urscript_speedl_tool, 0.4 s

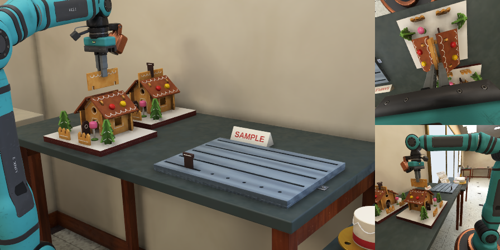R -297 258 1629, 1 100 0, -77 1 64, 7. Camera 474, -1 27 96, 100 4 0

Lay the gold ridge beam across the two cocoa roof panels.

speedl(in_tool([-0.001, 0.003, 0.014, 0.00, 0.00, 0.00]), a=5)
rq_move(236)
